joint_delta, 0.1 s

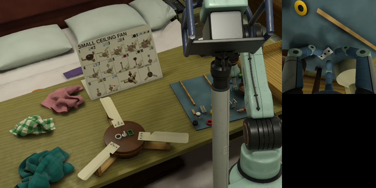R joints 26 44 84 5 45 -20, 501 -251 26, 0 0 -100, 99 -15 0, 33, tips 0 -25 133, 21 12 133, -21 12 132. Torso joints 266. Base. Camera -707 728 1290, 70 -28 -65, -42 -91 -6

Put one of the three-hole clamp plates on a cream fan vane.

R499509499501492499501t500500499i500500500m500500500 B500500500
